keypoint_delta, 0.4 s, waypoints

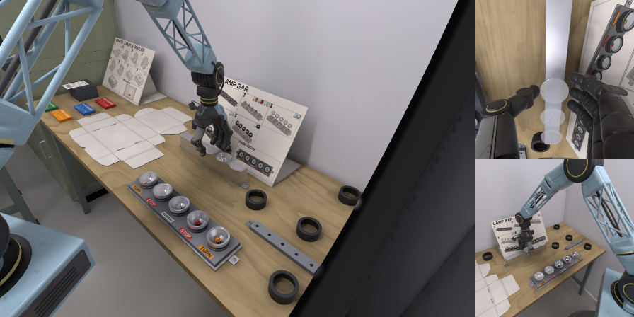R -78 553 852, 2 100 2, 68 -2 73, 56, tips 0 -41 176, 30 36 179, 0 38 178, -30 38 178. Camera 1487, 2 58 82, 100 -4 0

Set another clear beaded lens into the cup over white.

R499501500506500503499499497t500500500i500491500m500499500r500492500
